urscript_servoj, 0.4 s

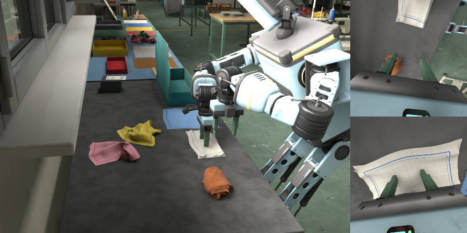R joints 98 2 -84 85 70 -93 82, 455 64 16, 1 0 -100, -1 -100 0, 60. L joints 106 58 -71 119 89 -101 -28, 440 270 150, 0 0 -100, -100 -2 0, 60. Torso joints 396. Base. Camera 837 1381 710, -17 -90 -40, -98 18 2
servoj([1.7101, 0.0415, -1.4718, 1.4912, 1.2163, -1.6208, 1.4346]) # right
rq_move(115) # right
servoj([1.8537, 1.0069, -1.2328, 2.0827, 1.5610, -1.7669, -0.4920]) # left
rq_move(116) # left
set_torso([0.396])
set_base([0.000, 0.000, 0.0000])

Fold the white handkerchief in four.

servoj([1.7012, 0.0397, -1.4777, 1.4818, 1.2076, -1.6116, 1.4289]) # right
servoj([1.8536, 1.0064, -1.2330, 2.0804, 1.5607, -1.7668, -0.4938]) # left
set_base([0.000, 0.000, 0.0001])
